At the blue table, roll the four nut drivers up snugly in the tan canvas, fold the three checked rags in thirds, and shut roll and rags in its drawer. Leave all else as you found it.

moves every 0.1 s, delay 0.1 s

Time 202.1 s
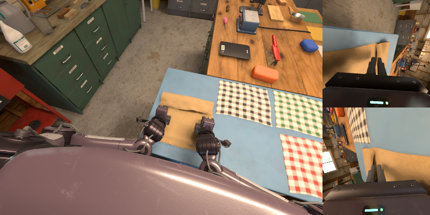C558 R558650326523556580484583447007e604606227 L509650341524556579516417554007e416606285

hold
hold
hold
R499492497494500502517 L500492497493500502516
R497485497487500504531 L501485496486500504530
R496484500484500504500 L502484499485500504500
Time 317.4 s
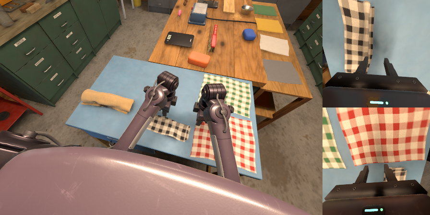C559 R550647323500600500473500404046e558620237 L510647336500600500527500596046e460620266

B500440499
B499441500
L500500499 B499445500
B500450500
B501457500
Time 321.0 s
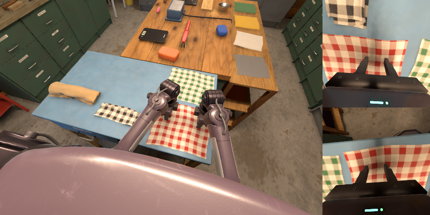C559 R553656324500600500473500404046e558620235 L512656335500600500527500596046e459620264

R500502499
R500502499500500500495 L500501499501500500494
L500502500
hold
hold
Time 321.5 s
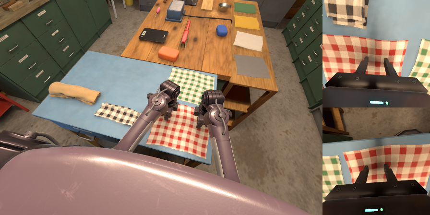C558 R553657324500600500473500404046e558621235 L512657335500600501527499596046e458620265

R500503499 L499502499500500500500
hold
R500502499500500500494 L500502499500500500495
hold
R500502499500500500495 L499503500500500500495
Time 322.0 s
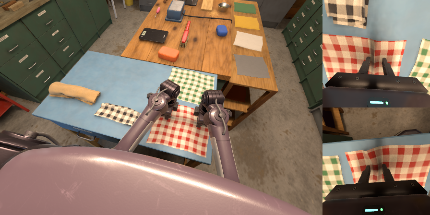C558 R553657324500600500473500404035e558621236 L512657335500600500527500596035e459620265

hold
R500503499500500500495 L499502499500500500494
hold
R500502499500500500494 L500502499500500500495
hold
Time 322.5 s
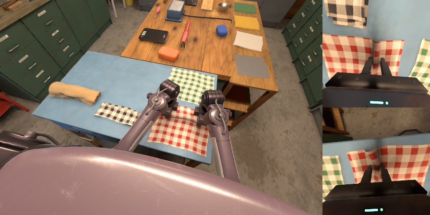C558 R553657324500600500473500404020e558621236 L512657336500600500527500596020e459620265

R500502499500500500495 L500503499500500500495
hold
R500502499500500500495 L499502499500500500495
R500503499
R500503499500500500496 L499502499500500500496
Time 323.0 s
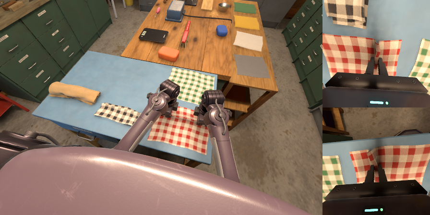C558 R553657324500600500473500404011e558621236 L512657336500600500527500596011e459620265

R500502499
R500502499500500500495 L499502500500500500495
R500502499500500500495 L499502499500500500495
hold
hold
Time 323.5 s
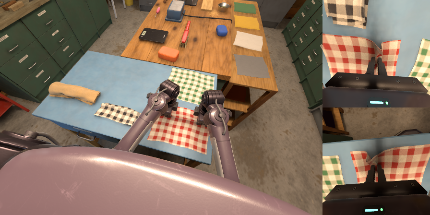C558 R553657324500600500473500404008e558621235 L512657335500600500527500596008e459620264

R500503499
hold
R500502499
hold
L499503499
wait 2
R499497498 L499497498
R499491496 L498492497
R499487496 L498488496500500501500
R498486495499500499500 L498487496
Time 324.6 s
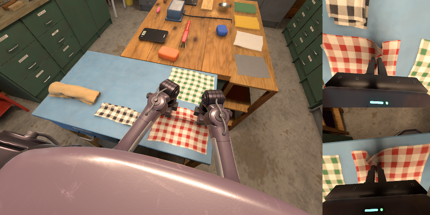C559 R552656324500600500473500404008e558621235 L512656335500600500527500596008e458620264

R498487495 L498487496
R499488495 L498487495
R498488494501500500500 L498488493
R498488492502500500500 L498489492502500500500
R498489491502500499500 L498489491503500499500
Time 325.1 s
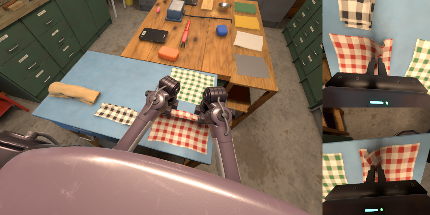C559 R551648321500600500473500404008e558621234 L511648332500600500527500596008e458620263

R497490490502500499500 L497489490502500499500
R497491490502500499500 L497490490502500500500
R497491489503500499500 L497492490502500500500
R497493488 L497493489502500499500
R497495487502499500500 L497494487503500499500
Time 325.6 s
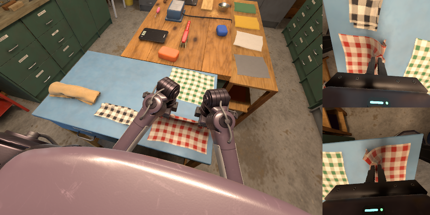C559 R550643316502600505473505404008e560621230 L510643328501600505527495596008e455621260

R496495487503499500500 L496496486503500499500
R496496487503500499500 L496497486502500499500
R497498487 L496498487502500500500
R497500487502500499500 L496499488502500500500
R496501487503500499500 L496501488502500499500
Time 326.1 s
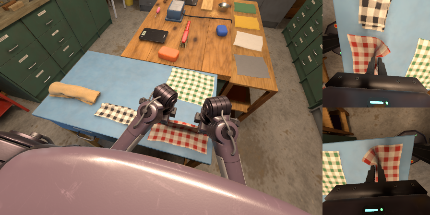C558 R548641309503600509473510404008e562621223 L508641321502599510527490596008e448621256

R497502487 L497502486502500499500
R497503487502500500500 L496503486503500500500
R496504487503500499500 L496504487503500499500
R496505488 L496504488502500499500
R497505488502500499500 L497505488502500500500
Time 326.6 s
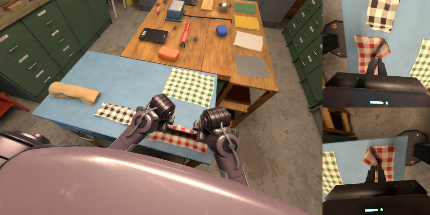C558 R546642303504599514474515405008e567620214 L506642314504599515526485595008e440621251

R498506490503500500500 L497507489502500500500
R498507490502500500500 L497507490502500499500
R497507490502500499500 L497507491503500499500
R497508491503500499500 L497508491503500499500
R498509492503500499500 L498509492503501499500
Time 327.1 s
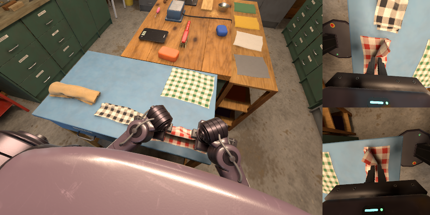C558 R545646297506598518474519405008e573618207 L504646309504598519526480595008e430619250

R498509493503500499500 L498509493
R499509494 L498509494502500499500
R499509495502500500500 L499509495503499499500
R499509496503500499500 L499509495503500499500
R499508496503500499500 L498509496503500499500
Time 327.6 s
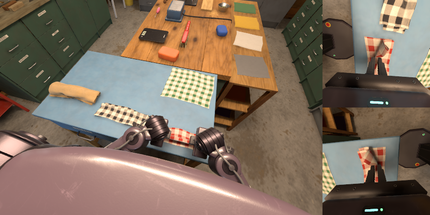C558 R544651294507597523474524407008e581615203 L503651305506597524526475593008e421616252

R499505497
L499501499
hold
hold
R500499499500500500510 L500500499500500500510
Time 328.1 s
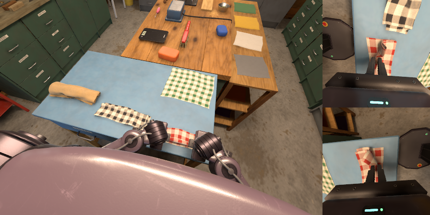C558 R544654293508596526474527407008e586613202 L503654304507596527525473593008e417614254

hold
R500500499500500500506 L500499499500500501506
R500500497 L499499498499501501500
R499499495498500501510 L498499496498501500507
R498498494497500501500 L499498494497500500500
R498498494498500501505 L499498494497500501505
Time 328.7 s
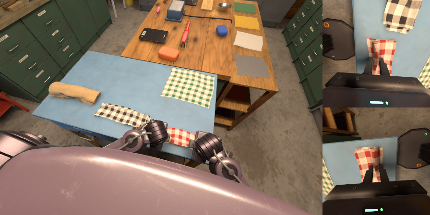C558 R544654292507597524474525407014e584613201 L503654304507597525526474593014e418614252

R499499495498500501500 L498498495497500501500
R499499495497500501507 L498499495497500501500
R498499494 L499499494498500501500
R498499493498500500508 L498499493498500501503
R498499493498500500500 L498500493
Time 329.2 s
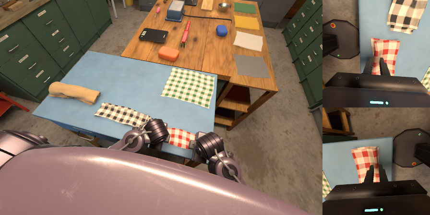C558 R543653290505598520474521406014e580614199 L502653301505598519527480594019e421615248

R498500493498500501500 L498500493498500500500
R498500492498500501500 L498499493498500500500
R498499492498500501504 L498499492498500501504
R498499493498500500500 L498500492498500501500
R498498494498500500500 L498499493498500500500
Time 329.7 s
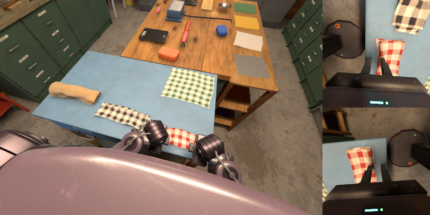C558 R542653286504599516473516405026e578614197 L501653297504599515527484595026e422615245

R499493496 L499492496
R499487498 L500486498
R499484499 L500484499
R500485499500500500503 L499486499
R500491499 L500491500
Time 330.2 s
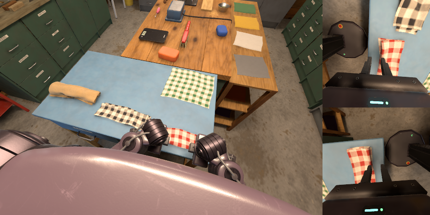C558 R541648284504599514473515405026e577614197 L501648296504599514527486595026e423616244

hold
hold
hold
hold
hold
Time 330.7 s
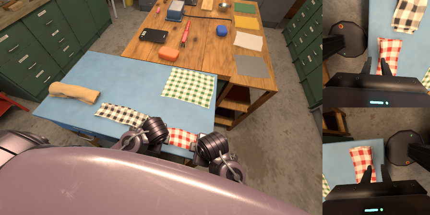C558 R542646284504599514473514405029e577614197 L501646296504599514527486595026e424616244

hold
R503497513500500500505 L503498512500500500507
R506495527499500500511 L506496526500500500513
R508496532 L508495531
R508496531500500500505 L508496531500500500518
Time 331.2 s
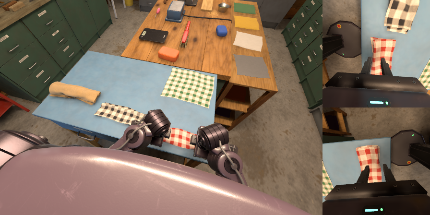C558 R543645292503599513473513405040e572617203 L503645304504599513527486595035e430618245

R508496530 L507496530
R508496529 L507496529
R509497534499500500500 L509497534499500501500
R510498541498501500500 L511498540498500501500
R512499545497501501500 L512500545497500501500
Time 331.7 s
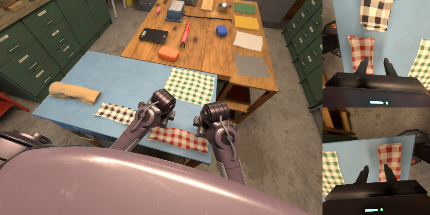C558 R549643311503599512473512404045e563621219 L508643322503599512527488596045e445621254

R513500545497501501500 L512501545497501501500
R512500544497501501500 L512500544498501501500
R511500543498501500500 L512499543498501501500
R511500543498501500500 L511499543497501500500
R513500544497501501500 L512500544497501500500
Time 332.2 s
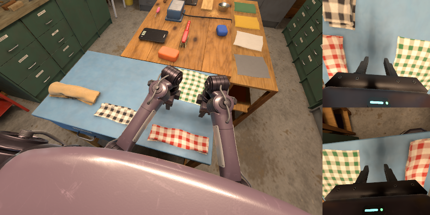C559 R555644336502600505471505404045e558618244 L515644347501600505529495596045e463618272

R513501545497501501500 L512501545498500501500
R512502544498501501500 L512502544498500501500
R510504536499500500500 L510505538
R508506529500500500500 L508506531500500500500
R507508523 L506507526500500500500
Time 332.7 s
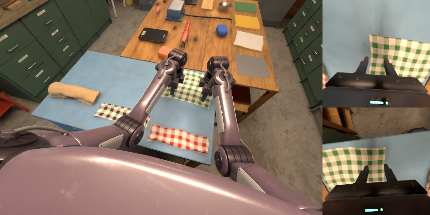C559 R561646358500600499470499405045e559606267 L521646370499600500530501595045e474606291

R506508520 L505509524
R506510519 L505510523
R505510518 L505509521
R502505510 L503505512
hold
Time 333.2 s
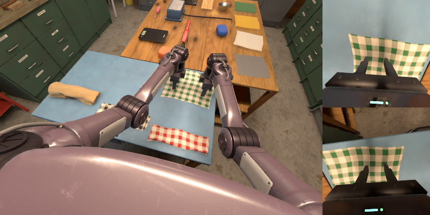C559 R565651370500600499470499405045e560596278 L525651383499600499530501595045e479593304

R500498497
hold
hold
hold
R500504499 L499504499500501500500
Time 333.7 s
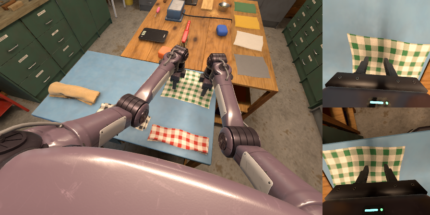C559 R565651370500600500470500405045e561596279 L525651384500600500530500595045e479592305

R500508498500501500500 L499508499
R500509498 L499509499500501500500
R499508499500501500500 L499508499
R499505498 L499505499
hold
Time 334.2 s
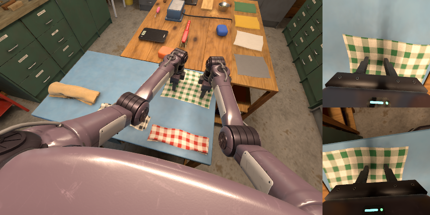C559 R565656370500600499469499405045e561595279 L525656384499600499531501595045e479591306

hold
hold
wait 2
L499498497
hold
hold
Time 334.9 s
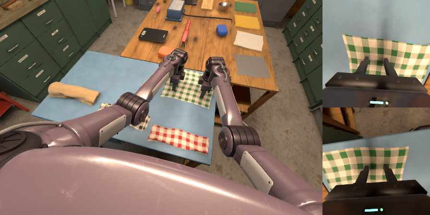C559 R565656370500600499468499405045e561595279 L525656384500600499531501595045e479591306

hold
R500499498 L499499498
R500501498 L499501498
R500502498 L499502498
R500502498 L499502498
R500502498 L499503498
hold
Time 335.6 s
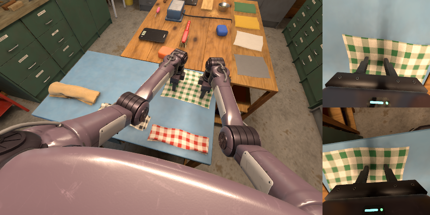C559 R565657371500600500469500405045e561595280 L525657384500600500531500595045e479591306

R500503498500500500496 L499503498500501500495
hold
R500503498499500500496
hold
hold
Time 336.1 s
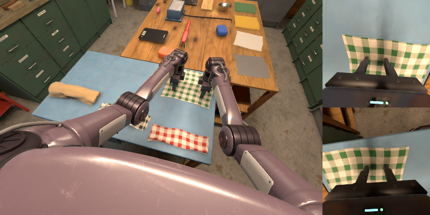C559 R565657371500600500469500405044e561595280 L525657385500600500532500595045e479591307

hold
R500503497500500500494 L499503497500500500495
hold
hold
hold
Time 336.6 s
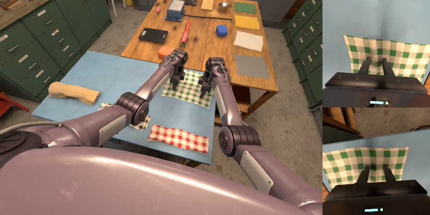C559 R565657371500600500469500405037e561595280 L525656384500600500532500595035e479591306

hold
hold
R500502498500500500495 L499503498500500500495
hold
R500503497 L499503497500500500494
hold
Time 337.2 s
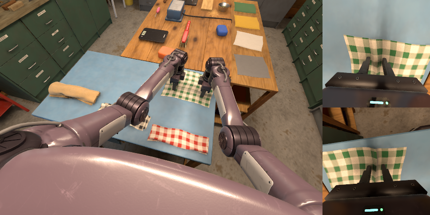C559 R565657371500600500469500405030e561595280 L525656384500600500532500595035e479591306

hold
R500503498
R500503498499501500495 L499503498499500500495
hold
R500503498500500500495
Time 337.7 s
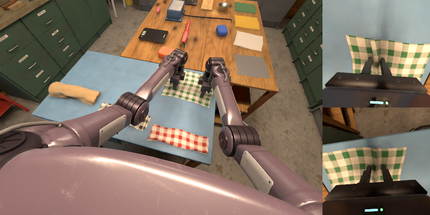C559 R565657371500600500468500405030e561595280 L525656384500600500532500595025e479591307

hold
hold
hold
R500503497499500500494 L499503498500500500495
hold
hold
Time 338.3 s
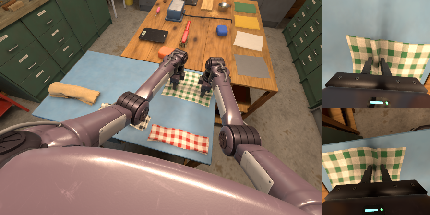C559 R565657371500600500468500405026e561595280 L525656384500600500532500595025e479591307

R500503497500500500500
hold
L498504497
R500503497499500500495 L498504497500500500495
hold
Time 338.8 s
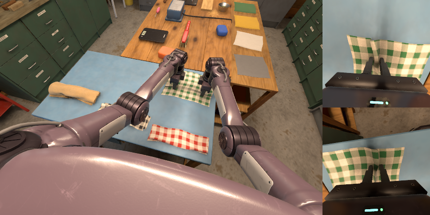C559 R565657371500600500468500405015e561595280 L525656384500600500532500595015e479591306

L499504498
hold
R500503498500500500495 L499504498500499501495
hold
L499503497500500500500
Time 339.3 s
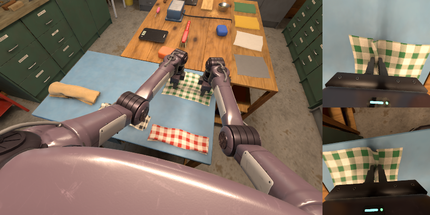C559 R565657371500600500468500405010e561595280 L525656385499600500531500595011e479591307

hold
R499503497499500500497 L499503498499500500496
R499503497500500500497 L499503498499500500504
L499503497500500500505
hold
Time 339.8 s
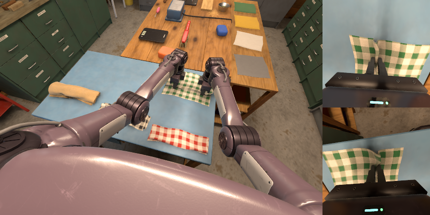C559 R565657371500600501468501405006e561595280 L525656384500600500532500595009e479590307

L498503497500500500490
hold
hold
hold
hold
R500503497
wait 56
Le505496501
hold
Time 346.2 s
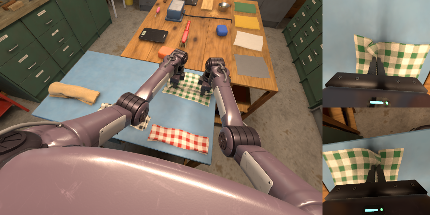C559 R565657371500600501468501405006e561595280 L525656384500600501532500595002e479591306

hold
hold
R500499497e505496504 L498500497
R500493497 L498494497
R500487497499500500495 L499487497
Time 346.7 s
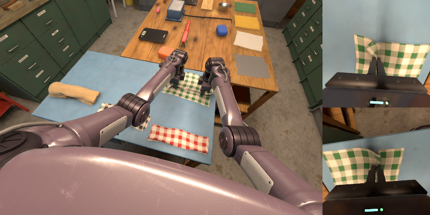C559 R565657371500600500468500405005e562595279 L525656384500600500532500595002e480592305

R499484496 L499484497
R499483496 L498484496
R499484496 L498484496
R499484497 L499484496
R498483497 L498483496
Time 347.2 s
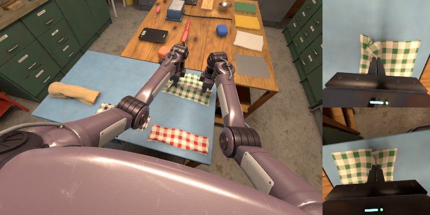C559 R565649369500600500468500405002e561596279 L524649383500600500532500595002e479594304

R497479496502500499500 L497480495502500499500
R496475494505499498500 L496476493505499498500
R496473492506498498500 L495472491506498498500
R496472492506499499500 L494471490506498499500
R495472493506499499500 L495473490506499499500
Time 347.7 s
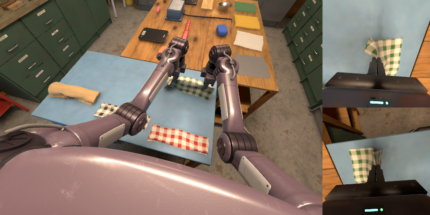C559 R563637367502600506470506405002e560600275 L523637380502600506530493595002e476599299

R495473493506498498500 L495474491505499498500
R495474492506498498500 L494473491505499498500
R496474491506499498500 L494473489506498498500
R495475489505499498500 L495476487506499499500
R495478487504499499500e502504495 L495478486505499499500
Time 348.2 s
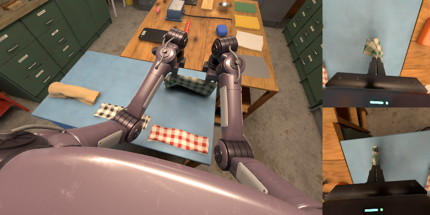C559 R561622364505598518473518406002e558604271 L520622375505598518527482595002e472604295

R495481486504499499500e502505494 L495481485504499499500
R496483485503500499500 L496483485503500499500
R496484484503500499500 L496484484503500499500e493503498
R495484483503500499500 L495484483503500499500
R495484482503500499500 L495485482503500499500
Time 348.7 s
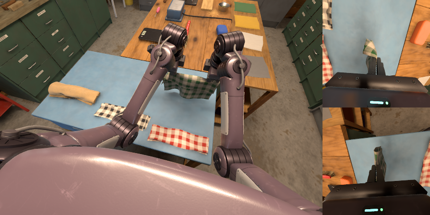C559 R558611356507597525474526407002e558607267 L518611368507596525526474593002e468608292

R496486484503500499500 L496486484503500499500
R497491489503500499500e508504496 L497490489e501503496
R499497495e508502498 L499496495501500500500e503501497
Re502500501
hold
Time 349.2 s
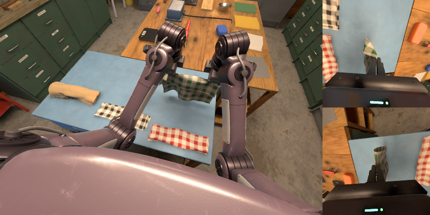C559 R557605350509595530475531408002e560610264 L516605361508595529525469592002e467610290

hold
hold
hold
hold
hold
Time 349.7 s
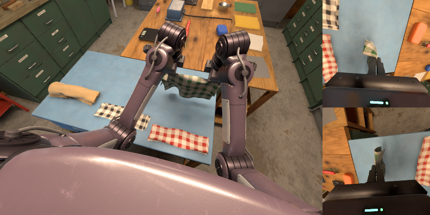C559 R557605350509595530475531408002e559609263 L516605361508595530525469592002e467610290

hold
hold
B500502500
B498506500
B496511500
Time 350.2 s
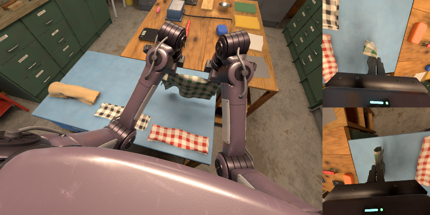C559 R556605350508595530474531408002e559609263 L516605361508595530525469592002e466610290

B495518500
B493524500
B491530500
B489536501
B488541501
